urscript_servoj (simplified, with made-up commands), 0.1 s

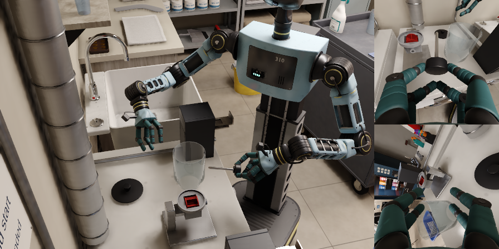R joints 17 42 -3 97 -94 70 -73, 558 -251 209, 48 69 -54, 6 -64 -77, 49, tips 19 -33 131, 19 33 131, -19 33 131, -19 -33 131. L joints 7 32 -16 121 62 -63 64, 474 82 174, 42 -71 -56, -84 -53 4, 34, tips 18 25 130, 19 -26 131, -19 -5 125, -19 6 125. Torso joints 791. Base. Camera 1352 456 1131, -65 -44 -62, -56 83 -1
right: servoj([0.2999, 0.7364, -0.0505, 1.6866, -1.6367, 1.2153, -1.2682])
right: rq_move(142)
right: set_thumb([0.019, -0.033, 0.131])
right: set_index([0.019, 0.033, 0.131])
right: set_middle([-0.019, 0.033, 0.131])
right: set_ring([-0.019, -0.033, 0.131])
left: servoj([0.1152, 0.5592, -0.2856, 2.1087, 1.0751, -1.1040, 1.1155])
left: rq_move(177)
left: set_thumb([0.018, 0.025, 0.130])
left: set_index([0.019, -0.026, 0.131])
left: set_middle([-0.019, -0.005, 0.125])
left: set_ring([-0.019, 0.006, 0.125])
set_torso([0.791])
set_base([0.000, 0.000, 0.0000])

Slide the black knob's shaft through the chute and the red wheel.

right: servoj([0.2872, 0.7627, -0.0831, 1.5649, -1.7466, 1.1031, -1.6828])
right: rq_move(143)
left: servoj([-0.0662, 0.6215, -0.2378, 2.1587, 0.8442, -0.9951, 1.1242])
left: rq_move(211)
left: set_thumb([0.018, 0.004, 0.123])
left: set_index([0.019, 0.007, 0.116])
left: set_middle([-0.019, 0.005, 0.119])
left: set_ring([-0.019, -0.005, 0.119])
set_base([0.000, 0.000, 0.0002])
